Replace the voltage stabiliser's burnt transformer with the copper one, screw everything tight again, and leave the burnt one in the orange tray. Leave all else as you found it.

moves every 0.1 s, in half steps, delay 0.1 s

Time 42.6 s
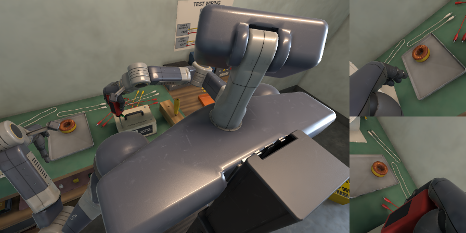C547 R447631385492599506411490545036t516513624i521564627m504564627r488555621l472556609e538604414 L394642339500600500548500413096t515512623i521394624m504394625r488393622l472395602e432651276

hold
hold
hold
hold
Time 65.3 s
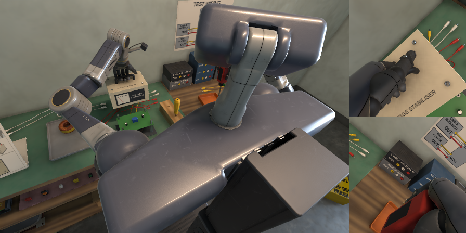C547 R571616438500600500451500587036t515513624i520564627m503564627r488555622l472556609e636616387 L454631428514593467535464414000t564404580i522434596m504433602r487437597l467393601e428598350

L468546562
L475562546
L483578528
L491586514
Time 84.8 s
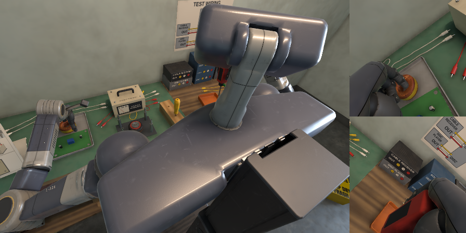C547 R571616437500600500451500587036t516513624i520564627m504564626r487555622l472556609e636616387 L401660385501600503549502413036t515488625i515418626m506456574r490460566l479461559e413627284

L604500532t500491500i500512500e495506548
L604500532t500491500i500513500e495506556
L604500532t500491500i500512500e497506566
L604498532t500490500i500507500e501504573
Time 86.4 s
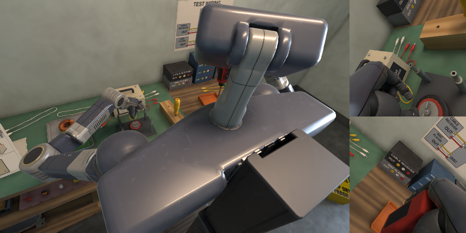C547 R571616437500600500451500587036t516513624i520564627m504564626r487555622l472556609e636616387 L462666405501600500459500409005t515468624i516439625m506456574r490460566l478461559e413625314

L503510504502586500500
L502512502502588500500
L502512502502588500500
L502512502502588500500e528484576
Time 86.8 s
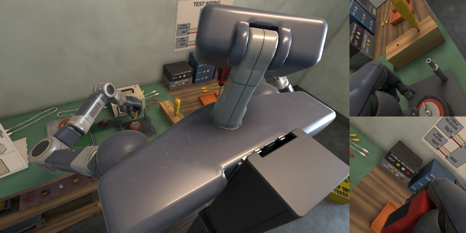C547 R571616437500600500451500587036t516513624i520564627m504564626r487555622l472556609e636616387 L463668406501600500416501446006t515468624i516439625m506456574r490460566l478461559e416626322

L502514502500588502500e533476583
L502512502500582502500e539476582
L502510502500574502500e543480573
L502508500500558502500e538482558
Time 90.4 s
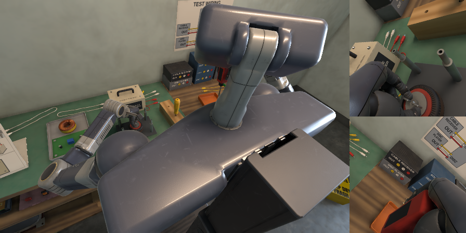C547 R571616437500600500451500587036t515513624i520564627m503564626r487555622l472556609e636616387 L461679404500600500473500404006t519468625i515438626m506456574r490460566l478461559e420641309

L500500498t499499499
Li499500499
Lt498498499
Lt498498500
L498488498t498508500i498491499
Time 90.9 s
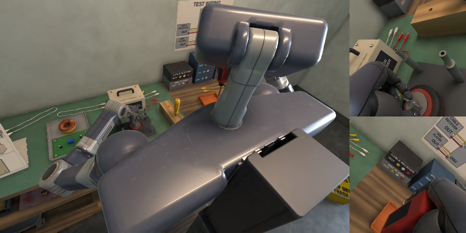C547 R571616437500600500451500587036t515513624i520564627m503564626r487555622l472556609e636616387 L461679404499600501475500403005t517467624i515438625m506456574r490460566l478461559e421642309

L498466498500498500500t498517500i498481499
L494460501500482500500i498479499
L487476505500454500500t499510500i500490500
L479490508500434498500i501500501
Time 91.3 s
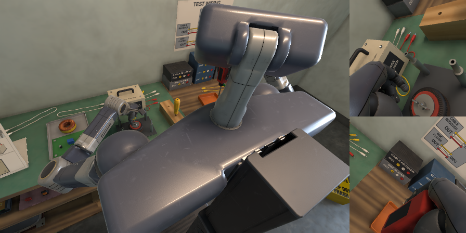C547 R571616437500600500451500587036t515513624i520564627m503564626r487555622l472556609e636616387 L460673405499600500491500400031t515483624i514418624m506456574r490460566l478461559e421641311

L477496509500430500500
L481498508500436500500
L485498505500450500500e515506532
L490498502500466502500e507500523
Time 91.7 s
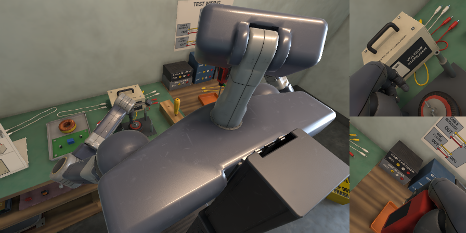C547 R571616437500600500451500587036t515513624i520564627m503564626r487555622l472556609e636616387 L456673407500600500534500406031t515485624i515421625m506456574r490460566l478461559e424644316

hold
L500500498
L500500498500500500500
hold
L498506500
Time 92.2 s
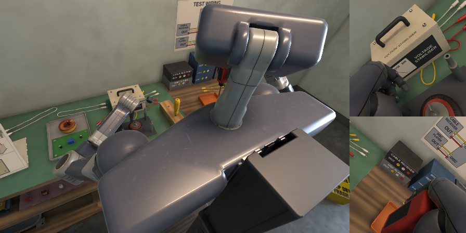C547 R571616437500600500451500587036t515513624i520564627m503564626r487555622l472556609e636616387 L455672407500600500544500410031t515485624i515421625m506456574r490460566l478461559e425644319

L496518509
L496526513
L497528507
L502522498
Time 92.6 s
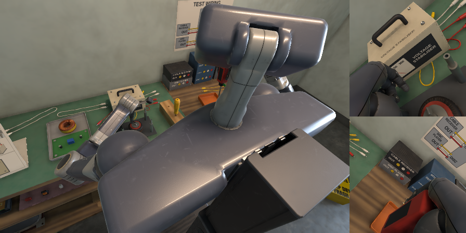C547 R571616437500600500451500587036t515513624i520564627m503564626r487555622l472556609e636616387 L454676409500600500544500410031t515485624i515421625m506456574r490460566l478461559e426645320

L504510491
L508500490
L511498492
L513498493
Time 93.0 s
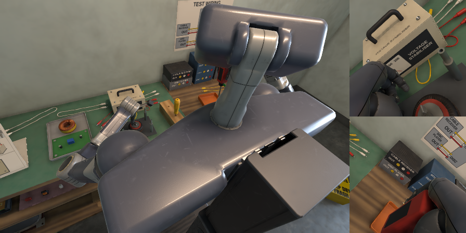C547 R571616437500600500451500587036t515513624i520564627m503564626r487555622l472556609e636616387 L456679409500600500544500410031t515485624i515421625m506456574r490460566l478461559e428647319

L511500494
L511500496
Rr499501500 L512498500
L513498502
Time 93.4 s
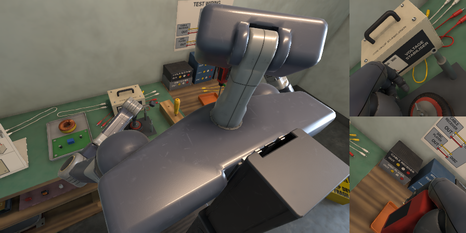C547 R571616437500600500451500587036t515513624i520564627m503564626r487555622l472556609e636616387 L458679408499600500544500410030t513484624i515421625m506456574r490460566l478461559e428647319

L513498505t503501501e501492514
L512498508t504501501
Rt500536491r501499500 L510498510t506501501
L506498511
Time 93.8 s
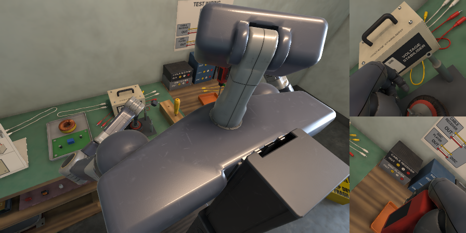C547 R571616437500600500451500587036t515513624i520564627m503564626r487556621l472556609e636616387 L460679410499600500543500410032t511486624i515421625m506456574r490460566l478461559e429646322

L504498511t508499500
L501498514t509497500
Rt503536491 L499498515t509494500
L496498513t508492500
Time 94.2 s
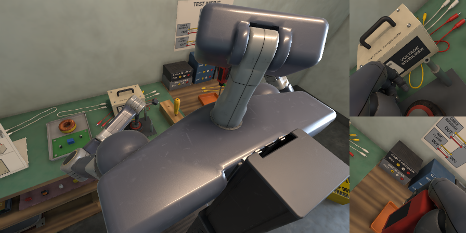C547 R571616437500600500451500587036t514513624i520564627m503564627r487556622l472556609e636616387 L460679412499600500543500410037t514491625i515421625m506456574r490460566l478461559e429645324

L492498510t505490500
L489498508t502490499
L487498509t500490499
L485496507t498491499
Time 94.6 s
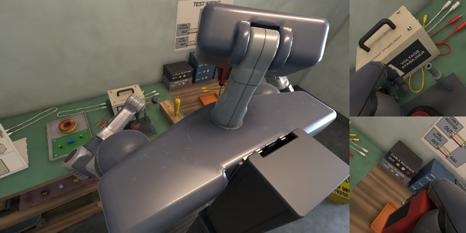C547 R572616437500600500451500587036t514513624i520564627m503564627r487556622l472556609e636616387 L460679414500600500543500410032t521486625i515421625m506456574r490460566l478461559e429645325

L484496503t497493499
L484498499t495496500
L483498495t495497500
Rt504536491 L484498491t494500500
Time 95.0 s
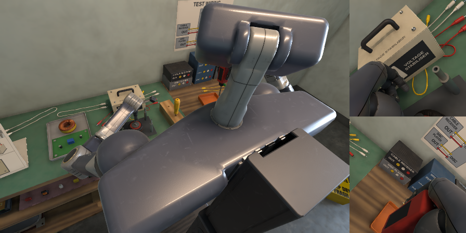C547 R572616438500600500451500587036t514513624i520564627m503564627r487556622l472556609e636616387 L457679415500600500543500410026t520480624i515421625m506456574r490460566l478461559e429645325

L485500489t494502500
L489500486t494504500
L493500483t495506500
L498500482t498507500
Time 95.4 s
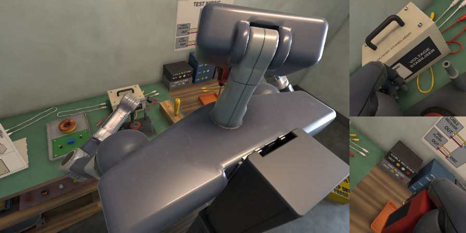C547 R571616438500600500451500587036t515513624i520564627m503564627r487555622l472556609e636616387 L454679414500600500544500410025t513479624i515421625m506456574r490460566l478461559e428645321

Rt504536491r499500500 L501498484t501505500e494500491
L503498485t502502501e494498493
L505498485t502501501
Rt501536491r501500500 L507498486t502500500
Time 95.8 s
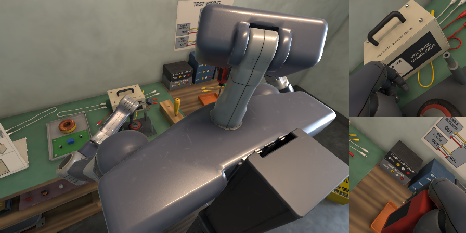C547 R571616437500600500451500587036t515513624i520564627m503564626r486555622l472556609e636616387 L454679410500600500544500410031t513485624i515421625m506456574r490460566l478461559e427646319

L508500488
L508500490
Rt503536491 L511498492
L511498494
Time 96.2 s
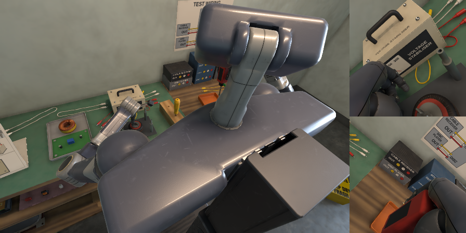C547 R571616437500600500451500587036t514513624i520564627m503564627r487555622l472556609e636616387 L456679409500600500544500410031t515485624i515421625m506456574r490460566l478461559e427646318

L511498496
L512498500
L513498502
L511500504
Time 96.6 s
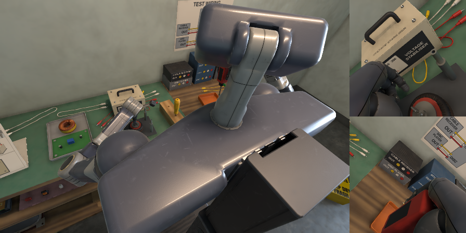C547 R571616437500600500451500587036t514513624i520564627m503564627r487555622l472556609e636616387 L459678408500600500544500410031t515485624i515421625m506456574r490460566l478461559e428647320

L509500506
L510498508
Rt504536491 L508498511t504499501
L506498509t506498501
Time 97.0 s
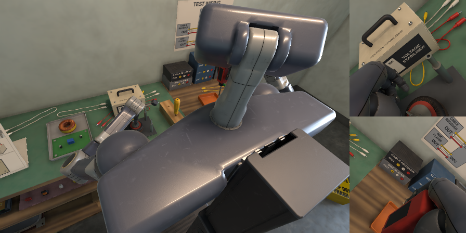C547 R571616437500600500451500587036t514513624i520564627m503564627r487555622l472556609e636616387 L460679410499600500543500410033t511487624i515421625m506456574r490460566l478461559e429646323

Lt507496501
Lt508494500
Lt508494500
Lt507493500
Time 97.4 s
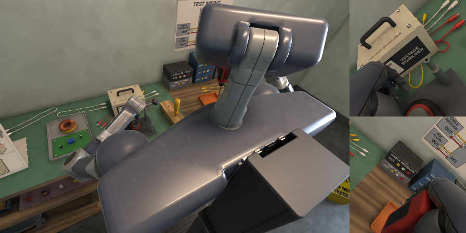C547 R571616437500600500451500587036t515513624i520564627m503564627r487555622l472556609e636616387 L461678411499600500543500410034t513488625i515421625m506456574r490460566l478461559e429646323

Lt506493500
Lt504493500
Lt503493499
L498498502
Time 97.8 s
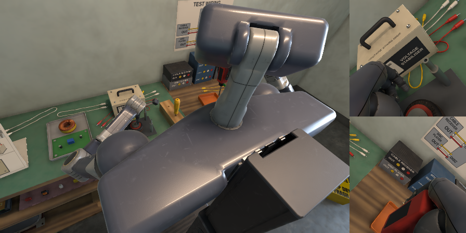C547 R571616437500600500451500587036t515513624i520564627m503564627r487555622l472556609e636616387 L461679411500600500543500410032t517486625i515421625m506456574r490460566l478461559e429646323

L495498507t501494499
L494498511
L494498511t500494500
L492498510
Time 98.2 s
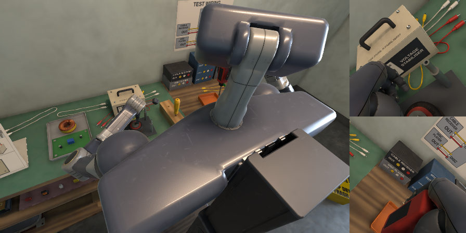C547 R571616437500600500451500587036t515513624i520564627m503564627r487555622l472556609e636616387 L461679413500600500543500410031t518485624i515421625m506456574r490460566l478461559e430646325

L490498510t499494500
L487498509t498495499
L485498505t497496499
L482498504e492492500
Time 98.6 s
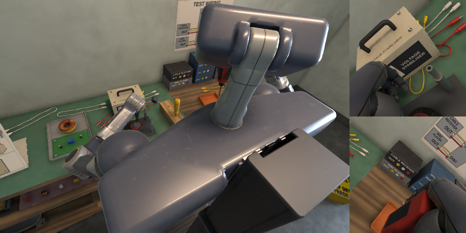C547 R572616437500600500451500587036t515513624i520564627m503564627r487555622l472556609e636616387 L460679415500600500543500410029t518483625i515421625m506456574r490460566l478461559e429645325

L484496501t496498500
L483496497
Rt504536490m502487494r499501500 L482498493t495500500
L485500489
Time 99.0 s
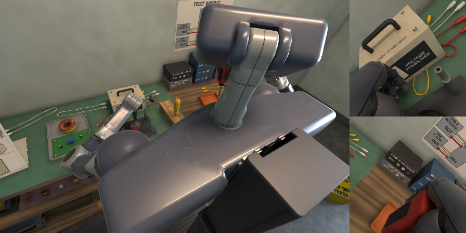C547 R571616438500600500451500587036t515513624i520564627m503564627r487555622l472556609e636616387 L457678415500600500544500410027t517481624i515421625m506456574r490460566l478461559e428644325

L489500486t495502500
Rt501536491m500487495r501499500 L491500486t496504500
L494500483
L498498482t498506500
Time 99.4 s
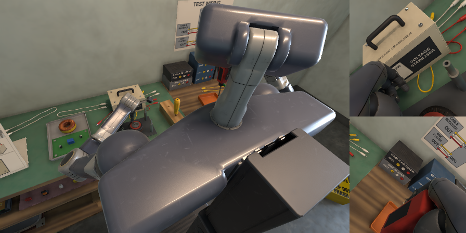C547 R571616438500600500451500587036t516513624i520564627m504564626r487556622l472556609e636616387 L454678414500600500544501410026t514480624i515421625m506456574r490460566l478461559e427645322

Rt503536490 L502498481
L505500483t501507500
L509500484t501507500
L510500488t502507500
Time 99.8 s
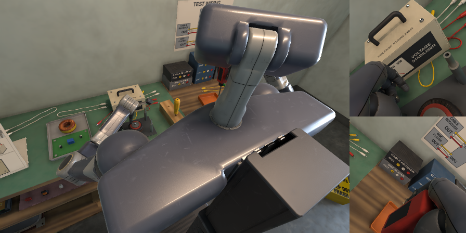C547 R571616437500600500451500587036t515513624i520564627m504564627r487556622l472556609e636616387 L454678410499600500544500410028t512482624i515421625m506456574r490460566l478461559e427646319

L510500490t503506500
L510498490t503505501
L513498491t503504501
L513498495
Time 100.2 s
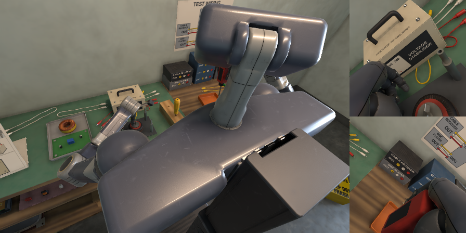C547 R571616438500600500451500587036t515513624i520564627m504564627r488556622l472556609e636616387 L456678408500600500544500410032t513486624i515421625m506456574r490460566l478461559e428647319

Rt504536491m501487494r499500500 L516500497t503503500e500496508
L514500499t504503500
L515498503t504502500
Rt501536491r501499500 L511498506
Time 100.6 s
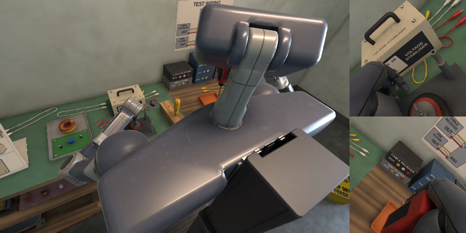C547 R571616437500600500451500587036t516513624i520564627m504564626r487556622l472556609e636616387 L459678408499600500543500410033t513487624i515421625m506456574r490460566l478461559e428647320

L510498508t504500500
L506498511t505499500
Rt504536491r499500500 L505498513
L500496512t505497501
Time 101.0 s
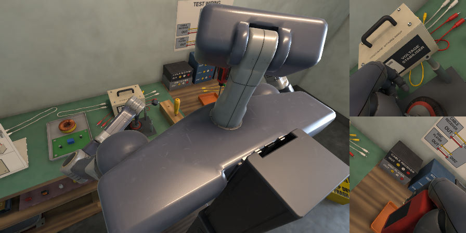C547 R571616437500600500451500587036t515513624i520564627m504564626r487555622l472556609e636616387 L461678410499600500543500410035t514489624i515421625m506456574r490460566l478461559e429646323

L498496513t505495501
Rt501536491r501499499 L496498513t504494500
L494498511t504492500
L490498510t503491500
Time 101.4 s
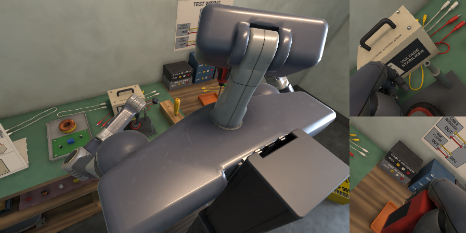C547 R571616437500600500451500587036t515513624i520564627m504564626r487555622l472556609e636616387 L461678413500600500543500410036t517490625i515421625m506456574r490460566l478461559e429645325

Rt504536491r500501500 L488496511t502490500
L487496509t500490499
L485496507t498491499
L482498504t497493499
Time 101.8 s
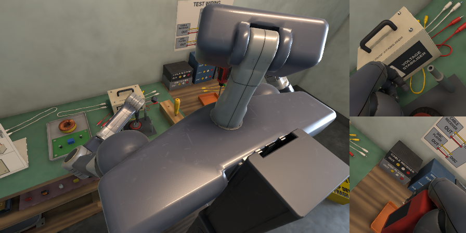C547 R572616437500600500451500587036t515513624i520564627m504564626r487556621l472556609e636616387 L459678415500600500543500410031t520484625i515421625m506456574r490460566l478461559e429645325

L480498500t496495499
L481496498t495496499
L482496493t494498499
L485498489t494501500
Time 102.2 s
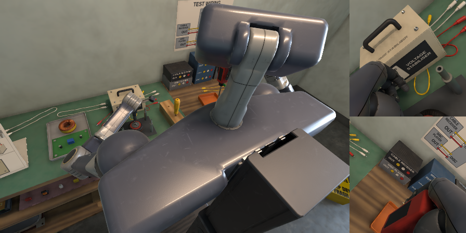C547 R571616437500600500451500587036t515513624i520564627m504564626r487556621l472556609e636616387 L456678415500600500544500410025t518479624i515421625m506456574r490460566l478461559e428645324

L491500486t496504500
L495500485t500505501e494498489
L497498484t502505501
L499498486
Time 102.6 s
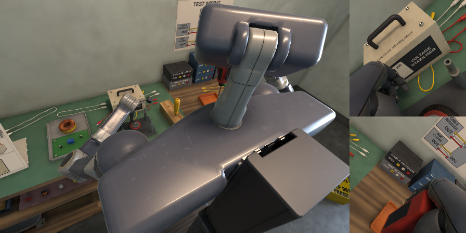C547 R571616437500600500451500587036t515513624i520564627m504564626r487556621l472556609e636616387 L454678413500600500544500410028t513481624i515421625m506456574r490460566l478461559e427645321

hold
hold
hold
L503498493
L504498487
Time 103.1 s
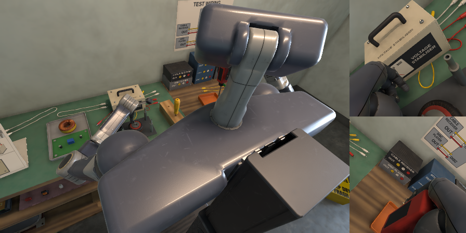C547 R571616437500600500451500587036t515513624i520564627m504564626r487556621l472556609e636616387 L454678411500600500544500410030t515484625i515421625m506456574r490460566l478461559e427645320

L505498485
L507498486
L510500490
L511500492
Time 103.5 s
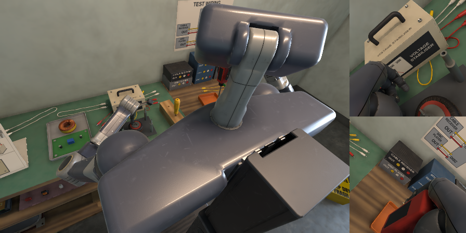C547 R571616437500600500451500587036t515513624i520564627m504564626r487556621l472556609e636616387 L455678409500600500544500410030t515484625i515421625m506456574r490460566l478461559e427646319

L511498494
L511498494
L512500498
L512500500
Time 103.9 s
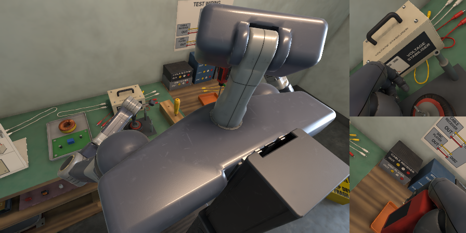C547 R571616437500600500451500587036t515513624i520564627m504564626r487556621l472556609e636616387 L457678408499600500544501410030t515484625i515421625m506456574r490460566l478461559e428647319

L513498502
L511498504
L510498508t503501500
L508498511t505501500
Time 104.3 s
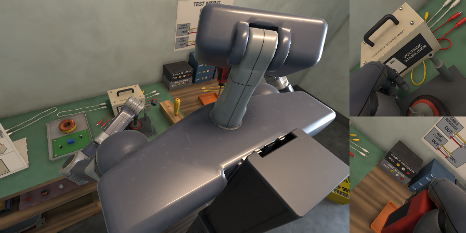C547 R571616437500600500451500587036t515513624i520564627m504564626r487556621l472556609e636616387 L460678409499600500544500410031t511484624i515421625m506456574r490460566l478461559e429647321

L507498513t506500500
L505498513t508498500
L502498512t509496500
Rr499501501 L498496513t509494500
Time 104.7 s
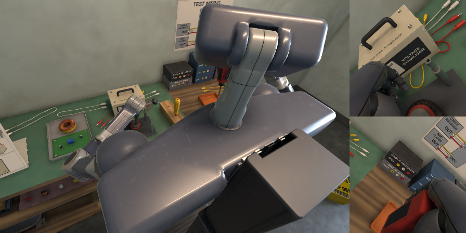C547 R571616437500600500451500587036t515513624i520564627m504564626r487556621l472556609e636616387 L461678411500600500543500410036t512490624i515421625m506456574r490460566l478461559e429646324

L495496513t507492500
L490498510t504491500e495490507
Rt501536491r501498499 L487498509t502490500
L487498507t500491500
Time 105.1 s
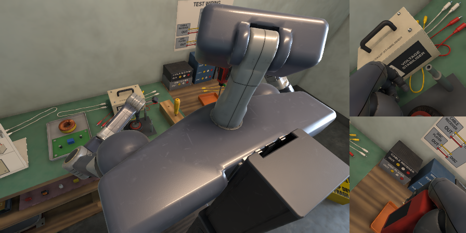C547 R572616437500600500451500587036t516513624i520564627m504564626r486556622l472556609e636616387 L460678414500600500543500410035t519488624i515421625m506456574r490460566l478461559e429645325

L485498505t498492500
Rt504536491r500501500 L482498504t496494499
L482498500
L483498495t495497499
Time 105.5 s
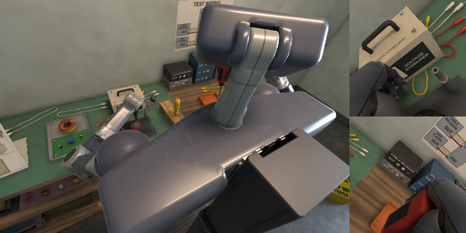C547 R572616437500600500451500587036t515513624i520564627m504564626r487556622l472556609e636616387 L458678415500600500543500410028t520482625i515421625m506456574r490460566l478461559e429644325

L486498491t494500500
L487498488t494501500
L491500486t495504500
L495500485t497506500
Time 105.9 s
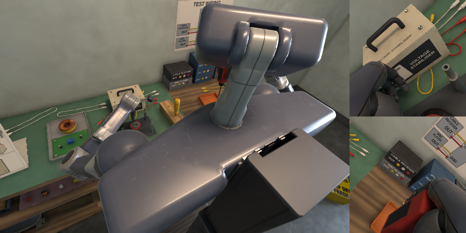C547 R571616437500600500451500587036t515513624i520564627m504564626r487556622l472556609e636616387 L454678414500600500544500410025t514478624i515421625m506456574r490460566l478461559e428645322

L497498484t499506501
L501498484t501503501
L503500483t502501500
L505500485t502500500
